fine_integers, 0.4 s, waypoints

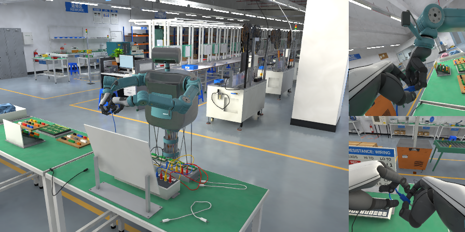R 628 6 358, -10 58 -81, 91 -26 -31, 0, tips 18 36 105, 19 56 107, 6 45 63. L 635 19 386, 6 -63 -78, -61 59 -53, 14, tips 15 -26 124, 15 -68 125, 6 -43 74. Base. Camera 1742 1244 832, -79 -55 -28, -57 82 1
62782,609,35845,-20986,-14335,-3427,0,1841,3636,10506,1873,5646,10724,628,4454,6280,63490,1935,38581,9368,-26600,9720,1423,1489,-2639,12404,1539,-6813,12524,607,-4310,7396,0,0,0

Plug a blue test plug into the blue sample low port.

62783,605,35848,-20984,-14336,-3430,16,2146,5254,9600,2247,4089,9719,629,4463,6282,63507,1538,38029,9394,-26584,9693,1438,1449,-2671,12419,1521,-6853,12521,602,-4325,7423,13,24,-3
